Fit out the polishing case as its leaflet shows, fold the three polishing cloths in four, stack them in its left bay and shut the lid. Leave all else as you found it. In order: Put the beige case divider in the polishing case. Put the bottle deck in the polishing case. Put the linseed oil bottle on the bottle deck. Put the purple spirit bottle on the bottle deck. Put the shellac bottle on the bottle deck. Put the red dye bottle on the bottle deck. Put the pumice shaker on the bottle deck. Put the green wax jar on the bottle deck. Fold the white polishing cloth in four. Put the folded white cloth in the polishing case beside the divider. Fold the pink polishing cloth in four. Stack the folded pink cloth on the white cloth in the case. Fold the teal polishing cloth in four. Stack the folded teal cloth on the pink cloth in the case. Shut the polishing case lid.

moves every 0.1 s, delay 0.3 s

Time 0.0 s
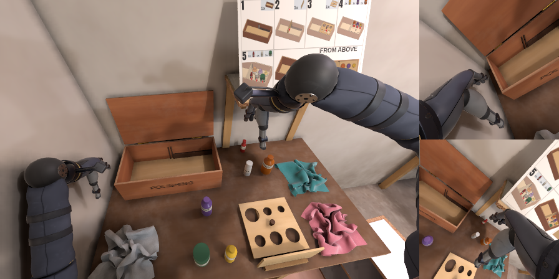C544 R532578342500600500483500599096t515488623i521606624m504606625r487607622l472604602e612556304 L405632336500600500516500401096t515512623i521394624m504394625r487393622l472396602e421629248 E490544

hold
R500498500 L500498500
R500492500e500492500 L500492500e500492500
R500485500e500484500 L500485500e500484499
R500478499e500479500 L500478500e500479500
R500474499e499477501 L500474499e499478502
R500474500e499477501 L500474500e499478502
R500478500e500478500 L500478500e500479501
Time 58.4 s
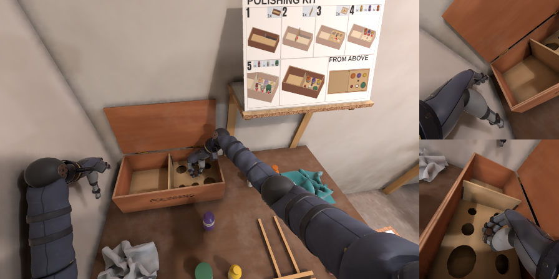C544 R485665366500598478401503513000t517540623i527559626m505545620r490543556l478542551e547605309 L405632336500600500516500401096t515512623i521394624m504394625r487393622l472396602e421629249 E490544

Rt498477500i496517498m500531505r500498507l500499504
Rt498481500i496511499m501526503l500499502
Rt499489499i499500500m501521502r500500504l500500502
Rt500503501i501495501m501517503r500500502
Rt501509501i501495501m501512504r500500502
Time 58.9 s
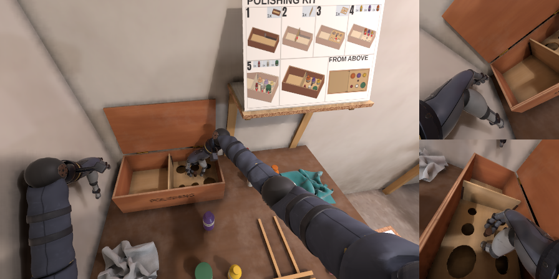C544 R485665366499598478401502513040t515517624i524576624m505569622r490540562l478540555e547606308 L405632336500600500516500401096t515512623i521394624m504394625r487393622l472396602e421629249 E490544

Rm500508504l501500502
Rt500505500i500499500m500506504r500500501
Rm500505504
Rm500504504l500500501
Rm500503504
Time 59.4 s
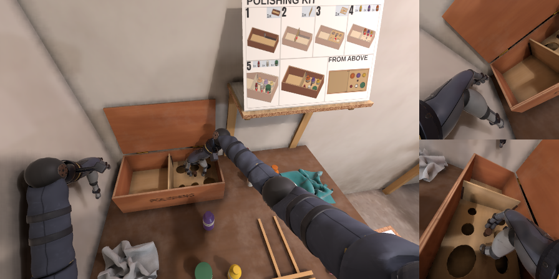C544 R485664366499598479401501513041t515520624i524573626m507579624r490540565l479540558e548606308 L405632336500600500516500401096t515512623i521394624m504394625r487393622l472396602e420629249 E490544

Rm500503504
Rm500503503
Rm500502503
R502508498499500498500
Rm499501502
hold
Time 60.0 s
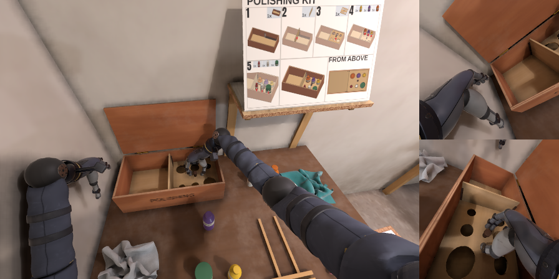C544 R485664366498598479401501513038t515521624i524572625m507576626r490540566l479540559e548606308 L405632336500600500516500401096t515512623i521394624m504394625r487393622l472396602e421629249 E490544

Rm499501501
R502507498t500498500i500502500m500503501
R502498498m500502500
R502486498
R499469499
R498458498500501500500m500498499
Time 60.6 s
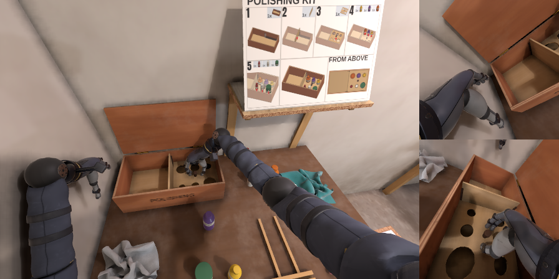C544 R485663365499598479401501513040t515520624i524574625m506577627r490540566l479540559e548606308 L405632336500600500516500401096t515512623i521394624m504394625r487393622l472396602e421629249 E490544

R500461490503504499500
R503472481505508498500m500498499
R505485474507512498500
R507493471509513499500
R507496470509513499500
